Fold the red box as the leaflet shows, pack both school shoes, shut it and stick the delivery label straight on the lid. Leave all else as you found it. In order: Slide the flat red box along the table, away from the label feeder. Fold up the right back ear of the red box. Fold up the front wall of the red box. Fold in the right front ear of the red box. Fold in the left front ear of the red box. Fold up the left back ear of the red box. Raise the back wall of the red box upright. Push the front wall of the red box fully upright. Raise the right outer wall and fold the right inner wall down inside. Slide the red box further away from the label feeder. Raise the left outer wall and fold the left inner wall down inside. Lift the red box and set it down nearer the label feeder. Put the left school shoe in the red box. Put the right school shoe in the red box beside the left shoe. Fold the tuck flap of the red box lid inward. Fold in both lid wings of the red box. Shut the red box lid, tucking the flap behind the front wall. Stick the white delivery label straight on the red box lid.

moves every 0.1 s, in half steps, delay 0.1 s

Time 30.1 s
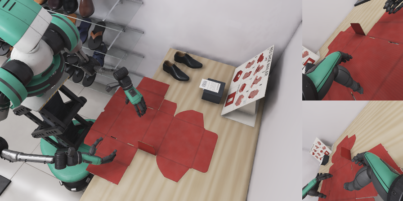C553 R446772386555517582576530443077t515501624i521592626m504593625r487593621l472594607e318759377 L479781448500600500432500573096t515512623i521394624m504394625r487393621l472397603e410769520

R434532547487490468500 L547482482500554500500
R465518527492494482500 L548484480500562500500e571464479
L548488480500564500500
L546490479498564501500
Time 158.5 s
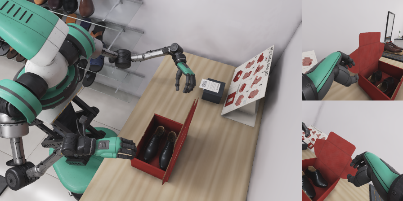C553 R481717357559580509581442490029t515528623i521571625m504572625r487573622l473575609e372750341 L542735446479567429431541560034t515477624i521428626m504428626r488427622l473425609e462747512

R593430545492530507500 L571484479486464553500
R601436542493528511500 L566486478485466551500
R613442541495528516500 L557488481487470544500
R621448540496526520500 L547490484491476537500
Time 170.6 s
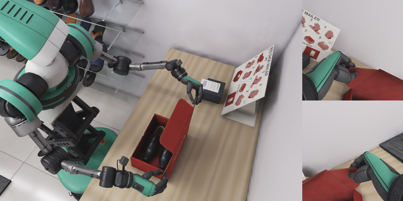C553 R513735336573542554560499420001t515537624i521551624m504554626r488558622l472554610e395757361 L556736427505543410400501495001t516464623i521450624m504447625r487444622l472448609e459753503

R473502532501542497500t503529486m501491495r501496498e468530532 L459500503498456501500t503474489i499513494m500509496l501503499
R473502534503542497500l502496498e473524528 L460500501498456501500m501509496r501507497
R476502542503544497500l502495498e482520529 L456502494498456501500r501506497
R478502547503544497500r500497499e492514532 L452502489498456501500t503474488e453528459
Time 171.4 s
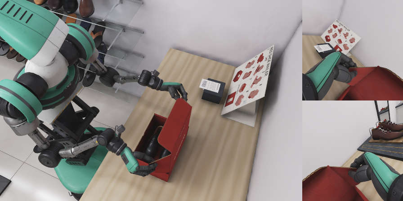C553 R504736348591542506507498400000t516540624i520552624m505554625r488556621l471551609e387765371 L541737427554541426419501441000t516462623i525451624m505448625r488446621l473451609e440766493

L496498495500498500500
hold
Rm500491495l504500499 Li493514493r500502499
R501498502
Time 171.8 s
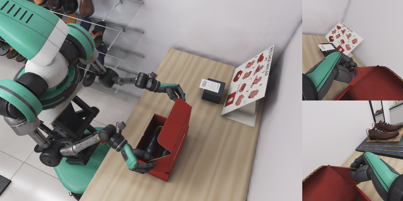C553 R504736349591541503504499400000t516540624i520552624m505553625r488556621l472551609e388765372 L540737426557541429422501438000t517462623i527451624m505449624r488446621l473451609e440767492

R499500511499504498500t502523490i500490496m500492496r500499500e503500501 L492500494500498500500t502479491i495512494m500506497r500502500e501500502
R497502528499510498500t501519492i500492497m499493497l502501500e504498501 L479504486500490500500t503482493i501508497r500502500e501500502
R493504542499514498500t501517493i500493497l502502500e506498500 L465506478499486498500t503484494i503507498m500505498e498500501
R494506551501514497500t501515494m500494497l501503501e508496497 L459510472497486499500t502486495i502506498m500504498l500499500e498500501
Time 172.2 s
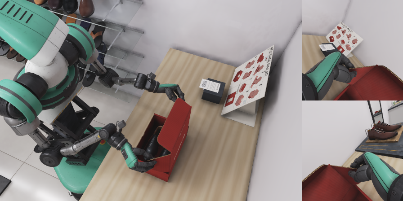C553 R504737351591541500501499400000t516540624i520553625m505553625r488556621l474551608e388765372 L538737425559541430423501436000t515462623i518450624m505448624r487446621l473451609e440767492

R494510551499512496500t500514495m501495498l498503501e506496494 L458512470497488497500t501488496i500509496e502500506
R493514549498508494500t500513495i500493497m501496498e502496487 L461514471497492497500t500489496e497502505
R489520542498504494500i500494498e490500489 L463520478498496494500i500508497m500503499e485506507
R482526534497500492500t499512495e475506496 L465526489497500492500i499507497m500502499
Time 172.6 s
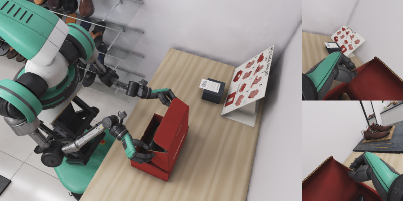C553 R502738360592538492492498400000t516540624i521554625m504553625r488555621l473555609e389765371 L530739421566538435429502429000t516463624i521449625m504449624r488448621l473450609e440767493

R475532527497498492500t499511496l500499500e462512500 L466532499497502492500t499489496i499507497m500501499
R474538523497498492500e454518507 L468536506496502493500
R475540519496498493500e451518512 L471540508496502493500
R476544516495496491500t499511496 L473544509495502491500t499490497
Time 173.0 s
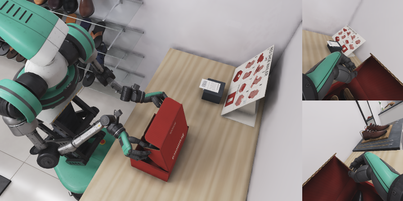C553 R498743365594532489490496401000t516540624i521556626m504554625r488555621l472554609e383767371 L524744421569533435430504428000t516462623i520446625m504448624r488448621l473450609e433769498

R478544511495496491500l500499500 L478546511497502491500t499491497
R479546507497496492500 L483546512497502492500
R485538505499498496500 L488538508498502494500i500510497
R494524502499498498500 L495524504
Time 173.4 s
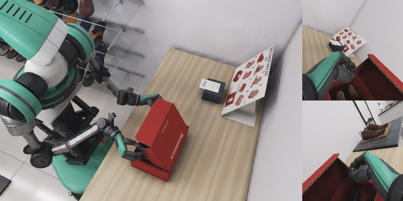C553 R493750367596525489490493401000t516540624i521556626m504554625r488555621l472553609e373769372 L519751423571526434431507428000t516462624i520446625m504448624r488448621l473450609e426770504

R501510502
hold
hold
R501504502t500505498i500495498m500498499
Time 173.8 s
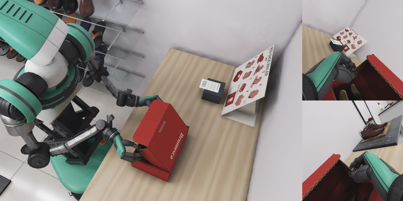C553 R491753367596524489490493401000t515540624i521556626m504553625r488555621l472553609e371769372 L518754424571524434431507428000t516463624i522447626m504449624r488448621l472450609e424770506

R499504503t500501500i500499500m500499500 Lt498490496m500501500
Rt500499500i500501500m500501500r500501500l500501500
R499502503t500498500i500502500m500502500r500502500l500502500
R496502501501500504500t500498500i500502500m500503500r500503500l500503500
R491502499503500508500t500497500i500502500m500503500r500504500l500504500 L501502496
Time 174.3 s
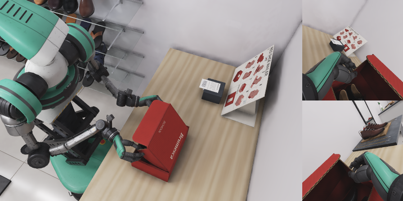C553 R491753368596524489491493401004t516538624i522559626m504555625r488556621l472554609e371769372 L518754424571524434431507428000t516463624i522447626m504449624r488448621l472450609e424770506

R475504496504498520500t500491500i499507499m500510499r500509501l500510500
R460506492504496532500t500486500i499513498m500515499r500510501l499515500
R453498484503494541500t499482501i499519498m500520499r500514501l500517500e486494477
R460486473500490544500t499481500i500517500m500518500r500516500l499517501e499490466 Li499510495
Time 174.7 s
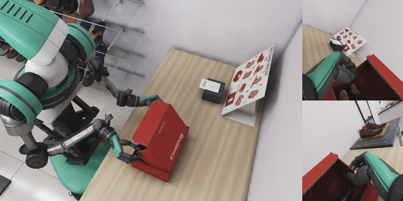C553 R486755367593536491493495400021t516530624i521567625m504565625r488565621l472564609e368769371 L518754424571524434431507428000t516463623i521448626m504449624r488448621l472450609e424770506

R473468456492482547500t500481500i500515500m500516500r500520500l501520500e517480450
R487450443484476547500t500484500i500512501m500514501r500516500l501516499e530470437
R498436435478468547500r500512500l502509498e543456427
R504428437477464546500m500504500l501505498e549448425
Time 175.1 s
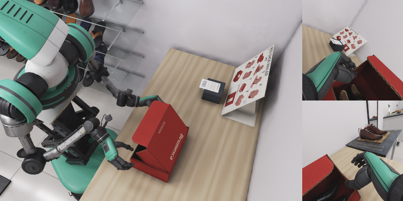C553 R480750360577563498506490401066t515507625i521588625m504588625r488586622l472589609e370766362 L518754424571525434430507428000t516463623i522448625m504449624r488448621l472450609e424771506

R508430455475462540500l500503499e551446432
R513432475474460536500
R516436499470456531500
R517436513469452527500
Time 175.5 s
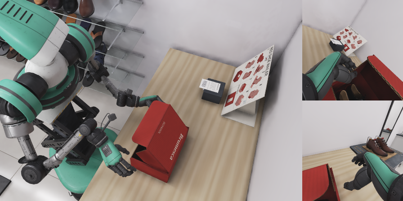C553 R480737351556583504536479409075t515502625i521592626m504592625r488592622l473593608e380755348 L518754424571525434430507429000t516463623i522448625m504449624r488448621l472450609e424771506

R520438529468448523500
R523438537469448521500 Lt498490497i498511496m500500501
R526444546473450520500
R530450553477456518500
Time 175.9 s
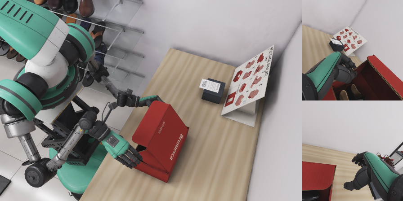C553 R483724356540592501568471433075t515502625i521592626m504592625r488592622l472593608e390745342 L518754424571525434430507429000t516463623i522448625m504449625r488448621l472450609e424771506

R535460562482464516500
R543468572489472516500
R555482589493478517500
R566490604496480518500e586452556
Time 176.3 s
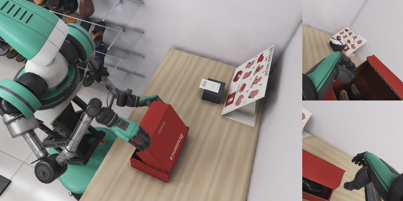C553 R490716368528596497587473458075t515502625i521592626m504592625r488592622l472593608e404735344 L518754424571525434430507429000t515463624i521448625m504448625r488448621l472450609e424771506

R573502617496482518500e581446560
R573510619497484516500e571430550
R568520610498488513500e555424539
R558524592501492510500e542428530
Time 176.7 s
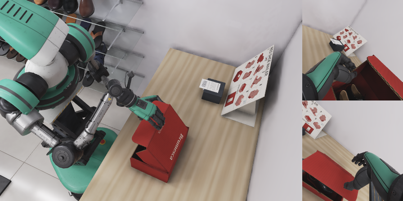C553 R503716391515599496594484471075t515502625i521592626m504592625r488592622l472594608e421724355 L518754424571525434430507428000t515463624i521448625m504448625r488448621l472450609e424771506

R540530563502496506500e523452520
R523536537e509486509
R508538512
R498538501
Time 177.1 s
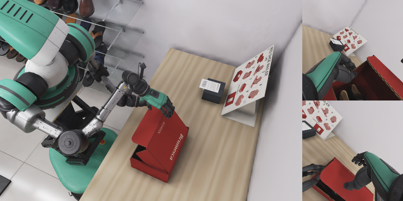C553 R512721405510599496596490475075t515502625i521592626m504592625r488592622l472594608e427713360 L518754424571525434430507429000t515463624i521448625m504448625r488448621l472450609e424771506

R496524495
hold
R500502500
Lm500501499
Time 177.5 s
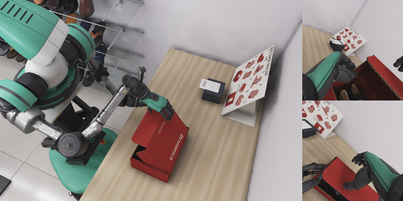C553 R512726405510599497596489474075t515502625i521592626m504592625r488592622l472594608e426717359 L518754424571525434430507429000t515463624i521448625m504448625r488448621l472450609e424771506

hold
hold
hold
R499498498
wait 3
R501504496 L497500499t500495499i500505498
R500508494 L496500501t499500500i500501500m500501500
R497510492 Lt500501500i500499500m500499500r500499500l500499500
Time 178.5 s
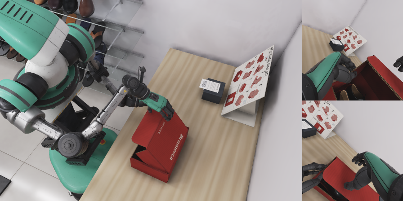C553 R512726405510599497596489474075t515502625i521592626m504592625r488592622l472594608e426717359 L518754424571525434430507429000t515463624i521448625m504448625r488448621l472450609e424771506

R496508493500502500500 Lt500502500i500499500m500498500r500498500l500498500
R497506497 L496500501501500502500t500502500i500498500m500497500r500497500l500497500
R499504498 L493500504504500505500t500503500i500498500m500497500r500496500l500496500
L485502518511502513500t500508500i500489499m500489500r500491500l500490500e502496518
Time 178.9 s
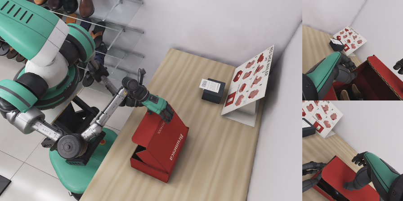C553 R511728404510599497596489473075t515502625i521592626m504592625r488592622l472594608e425718358 L518754424570525433430507429005t515465624i521445626m504446625r488446621l473448609e423771506

L477502531520504523500t500513500i500482499m500484500r500488500l500485501e505492528
L481498538527508531500t500517500i500482499m500481500r500485501l500479501e515490527
Rt500500499 L494494538532512534500t500519500i500483500m500485500r500484501l499481501e534488518
L518484534539516534500t500519500i500484500m500483500r500481501l500478499e561482507
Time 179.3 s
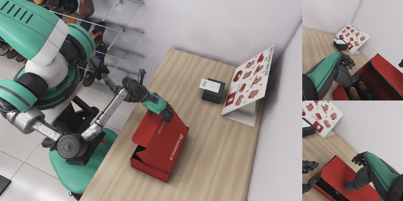C553 R511728404510599497596489473075t515502625i521592626m504592625r488592622l472594608e425718358 L514755429564543436428505431034t515478624i521429625m504430625r488433621l472432610e424769511

L540474531543522534500t500518500i500483500m500482500r500484501l501483498e587472496
L558466527543528534500t500516500i500485500m500480500r500480499l501485496e603460487
L564470523542532532500t500517498i500486500m500481500r500480499l500487495
Rt500500501 L564482516536536526500t500518495i500483497m500482498r500479497l500486493
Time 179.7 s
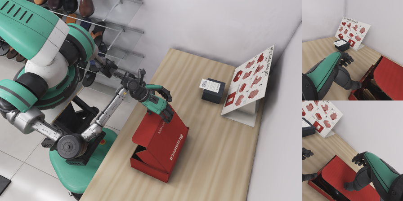C553 R512728404510599497596489473075t515502624i521592626m504592625r488592622l472594608e425718358 L520752436542572445418505443078t515501625i521408625m504408625r487411622l473408608e440764511

L559496508528542520500t500516493i500482493m500483494r500481494l500485491
L554514499516550511500t500517491i500481490m500485492r500487494l500485489
L552526493508556506500t500518488i500482488m500483488r500483489l498485487
L549540488503558501500t498512491m500489492
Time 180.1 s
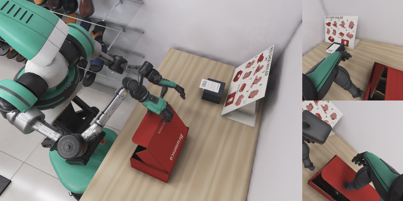C553 R512728404510599497596489473075t515502625i521592626m504592625r488592622l472594608e425718358 L531751439515587453405501470096t515522618i521386619m504385620r487386617l472389598e454756510

L547544484496560499500t500504496m500493494r500491493l498493493
L541548478489560499500t500502498l500498498
L537550479484558501500r500499499l500499499
L529548480475554508500l500499499
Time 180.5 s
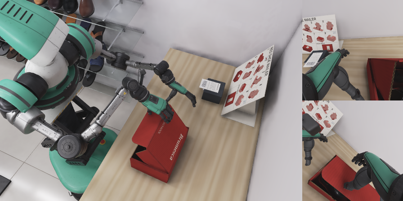C553 R512728404510599497596489473075t515502625i521592626m504592625r488592622l472594608e425718358 L540759435494587450401499511096t515533610i521374610m504374611r487373608l470378587e458752512

L523548482466550513500
L517546482461546517500
Rt500500499 L513546481460542520500
L506542475464534518500
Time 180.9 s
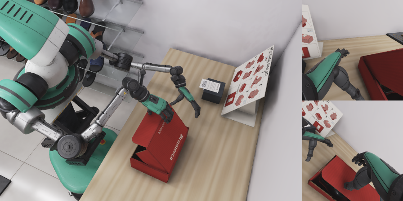C553 R512728404510599497596489473075t515502625i521592626m504592625r488592622l472594608e425718358 L544768432467574441411498546096t515533610i521374610m504373611r487373607l470377586e463749506

L501544466471526514500
Rt501500500 L489548447484516509500
L475548426
L470536434500500500500
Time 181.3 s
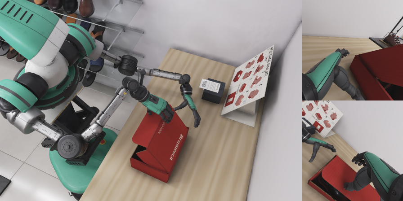C553 R512728404510599497596489473075t515501624i521592626m504592625r488592622l472594608e425718358 L543776424447556436423500564096t515533610i521374610m504373611r487373607l470377586e470741492

L471518463
L477504489
L480500496
Rt500500501 L485498499
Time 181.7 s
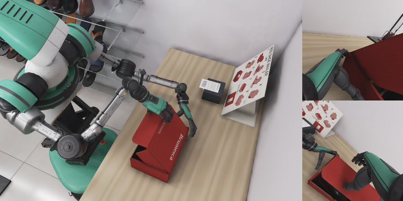C553 R512728404510599497596489473075t516502624i521592626m504592625r488592622l472594608e425718358 L538780415447556436423500564096t515533610i521374610m504373611r487373607l470377586e466746489

hold
hold
Rt499501500
hold
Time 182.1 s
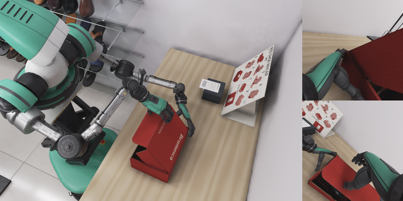C553 R512728404510599497596489473075t516502625i521592626m504592625r488592622l472594608e425718358 L536780415447556436423500563096t515533610i521373610m504373611r487373607l470377586e465748490

R498504501
R498520501
R496538501
R497548499t499499500
R500548500499498498500
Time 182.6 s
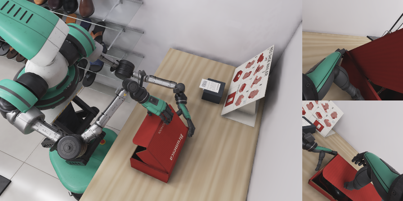C553 R511732404510599497596489473074t515503625i521592626m504592625r488592622l472594608e424720358 L536780415447556436423500564096t515533610i521373610m504373611r487373607l470377586e465748490

R500548500499498496500
R498548501497500491500 Li501501500
R496548499496500482500
R492550501494500477500e470532478
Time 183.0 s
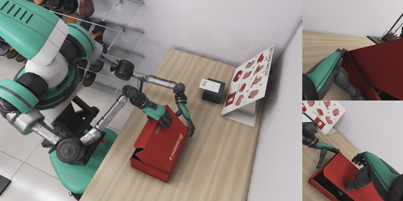C553 R511741404513599496596487474076t515501625i521592626m504592625r488592622l472594608e422725357 L536780415447556436423500564096t515533610i521374610m504373611r487373607l470377586e465748490

R488548502493500473500t500501500
R487548504493500473500t500502500
R487550504493500473500
R487550504493500473500t500502500i500501500 Li500500501
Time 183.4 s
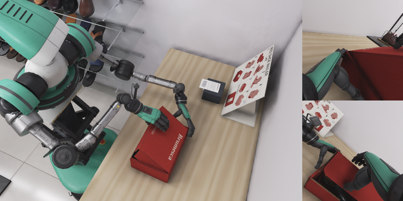C553 R510750404529595492592470474078t515499624i521592626m504592625r488592622l472594608e415732353 L536780415447556436423500564096t515533610i521374610m504373611r487373607l470377586e465748490

R489548504493498473500t500506501i500499500m500499500r500495500l500495502
R491542503494498483500t501509501i500496500m500498500
R500530500500500506500
R509520497508502529500m500497500r500498500e520486510
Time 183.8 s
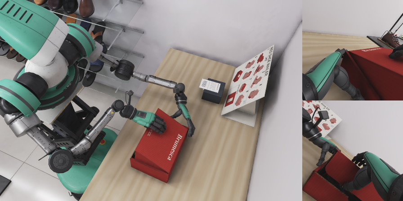C553 R508759405544589488586454477077t515500624i521592625m504591625r488589622l472590609e409738351 L536780415447556436423500563096t515533610i521373610m504373611r487373607l470377586e465748490

R515514495512502542500t500506500m500498500e532474515
R515512493511500540500t499504500i500499500m500499500
R509508495507500527500t498503500
R505506496t499504501m500500501 Li501502501
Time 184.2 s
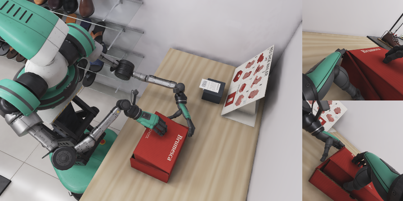C553 R509762405524597493593475474075t516500624i521589625m504590625r488587622l472589609e414735354 L536780415447556436423500563096t515533610i521373610m504373611r487373607l470377586e465748490

Rt499505501i500502500
Rt499506501
Rt499509501i500500501
Rt500513501i500497501m500498501
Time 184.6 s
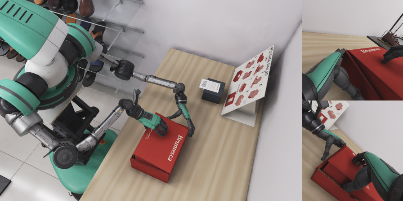C553 R509762405520598494594479474080t516496624i521591625m504590625r488587622l472589609e415734355 L536780415447556436423500563096t515533610i521373610m504373611r487373607l470377586e465748490

R491502503500502500500t499511501i500498500m500500501r500501500l500502499
R477502512499504498500t499506501i500502500m500502501r500505500l500505498
R466506518497506492500t499501500i500504499m500503500r500509500l500507497
R461512521496506487500t500497500i500504500m500502500r500508500
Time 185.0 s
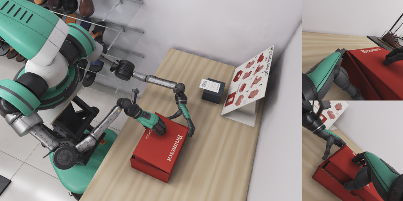C553 R506762406521597493593478472077t515502625i521593626m504594626r488590622l473589609e414735354 L536780415447556436423500564096t515533610i521374610m504373611r487373607l470377586e465748490

R465522520493508479500m500502500l499507497
R472530518491510473500i501501500
R481526513492508477500m501498500l499505498
Ri501497501m501497500
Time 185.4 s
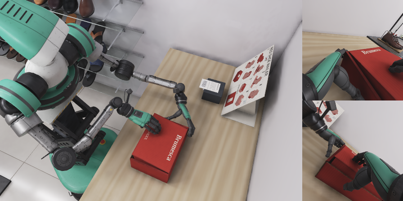C553 R501767410536592486587462468086t515498625i521599625m504599625r488596622l473593608e411740355 L536780415447556436423500563096t515533610i521374610m504373611r487373607l470377586e465748490

R499502503i500497501m501496500
Ri500496501m500496500
Rm500496500
R498504501m500496500
R498508501i500496500m500495500e501496496 Li500499500
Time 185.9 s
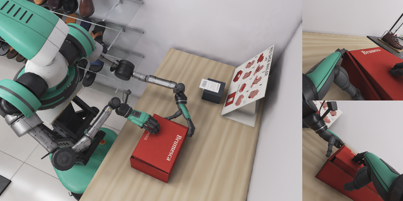C553 R501767410538591485585459468085t515498625i521597625m504597625r488596622l472596607e410742355 L536780415447556436423500563096t515533610i521374611m504373611r487373607l470377586e465748490

R496512501
R496512501
R496512501m500497501
R498512501
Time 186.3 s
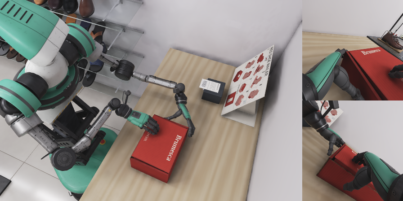C553 R500769410538591485585459468083t515498625i521595625m504596625r488596622l472596607e410742355 L536780415447556436423500563096t515533610i521373610m504373611r487373607l470377586e465748490

R498514501i499498501 Li499501500
R498514501
R498514501i499499500 Li500501500
R498512501
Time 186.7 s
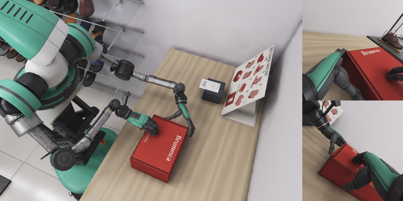C553 R500772410538591485585459468082t515498625i521594626m504596626r488596622l472596607e409743355 L536780415447556436423500564096t515533610i521374610m504373611r487373607l470377586e465748490

R496512501i500500499
R496514501i501500500
R502498499i501500500
Rm500494500
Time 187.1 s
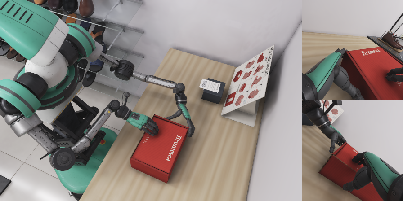C553 R499773411539591485585458468084t515498625i521596625m504598625r488596622l472596607e409743356 L536780415448556436423500564096t515533610i521374610m504373611r487373607l470377586e465748490

Ri500499501m500494500
R500500500i500501500
hold
hold
R497460505t500502500i500497500m500495500r500497500l500497501 L519482525t500497503i500499500m500502503r500503503l501501502
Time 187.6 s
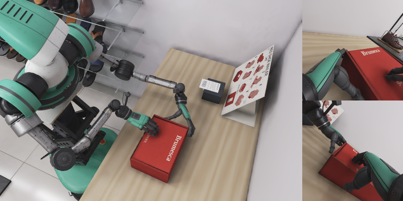C553 R500772410538591485585459468082t515498625i521595625m504595625r488596622l472596607e409743356 L536780415447556436423500564096t515533610i521374610m504373611r487373607l470377586e465748490

R496422506502498499500t500504500i500494500m500494500r500496500l500495502 L537464549500498500500t500491507m500508507r500509507l502506507
R498404488502494499500t500504500i500494500m500495500r500496500l500495502e509466476 L548450562499496498500t500488508m500511509r500512509l502510510
R500422462501486502500t500504500i500494500m500495500r500496500l500495501e491460453 L544454555498496494500m500513509r500513508l501511510
R506438430502466506500t500504500i500494500m500495500r500496500 L540452546497492480500m500513508r500512507l500511509
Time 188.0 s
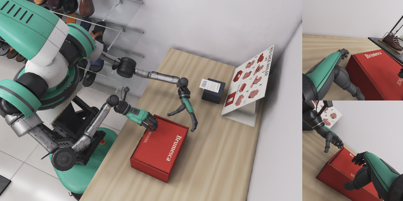C553 R499761411539591487586459469073t515501625i521590625m504589625r488592622l473590609e410740354 L542775422448556435422500563096t515525616i521373610m504380617r487381614l472383593e468744492

R511452408503446508500t500504500i500494500m500495500r500496500l500497500 L537454534497486465500t500497501m500513505r500512505l500511507
R514464396502434506500t500504500i500494500m500495500r500495500l500497500 L532456532496478451500t500497502m500513503r500511503l500510506
R515472398501430504500t500504500i500495500m500495500r500495500l500496500 L527458531494474443500t500495503m500512501r500510501l500509505
R515482406499434503500t500504500i500495500m500495500r500495500 L522466535494474445500t500493504m500512500r500511500l500504503
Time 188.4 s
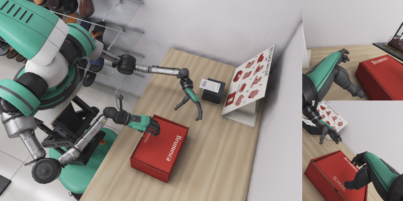C553 R501751395537593499593463499062t515506625i521583625m504583625r488587622l473585610e399730336 L551766430468564430419519555096t515519619i521373610m504397625r487396621l472398603e466746498

R517490412498442501500t500504500i500495500m500495500r500495500l500497500 L518474536496476449500t500493504m500511500r500512500l501503502
R519500418496448499500t500504500i500495500m500495500r500495500l500497500 L516482543498478454500t500489503m500512500r500512500l501505502
R520504422493450498500t500504500i500495500m500495500r500495500 L510490549499478458500t500488502m500512500r500512500l500509503
R520508426493450498500t500504500i500495500m500495500r500495500l500497500 L504498558499478460500t500488501m500512500r500512500l500508503
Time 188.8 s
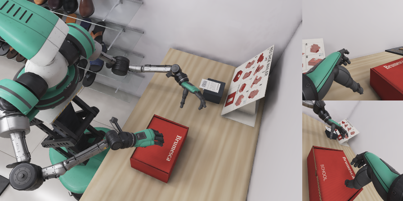C553 R504748378534593512586464538051t515511625i521577625m504577625r488581622l473580610e390718328 L556760438504567426423550541096t515510624i521373610m504412626r488411621l473404606e457755505

R518508433493450498500t500505500i500495500m500495500r500495500l500497500 L498506570503476457500t501490500m500512500r500512500l500509502
R516510442493456498500t500505500i500495500m500495500r500495500 L497512585503472453500m500511500r500512500l500512501
R510504465495470497500t500505500i500495500m500495500r500495500l500497500 L497520594504470454500t500496499m500506500r500505500l500511500
R502502487t500505500i500495500m500495500r500495500l500497500 L500524595503470459500t500491500m500504500r500504500l500509499
